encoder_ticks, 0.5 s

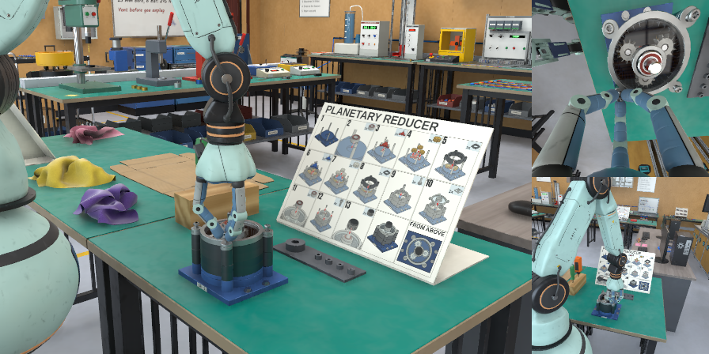R joints 28 24 132 6 21 5, 310 -169 118, -1 0 -100, 79 -62 -1, 7, tips 0 -12 146, 9 5 147, -10 6 147. Torso joints 319. Base. Camera -205 -858 452, 63 73 -27, 75 -66 0
2368,2320,3554,2114,2281,2100,7,0,-12,146,9,5,147,-10,6,147,319,0,0,2048

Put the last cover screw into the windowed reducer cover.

2368,2331,3555,2117,2269,2097,0,0,-8,144,4,2,144,-5,2,144,319,0,0,2048
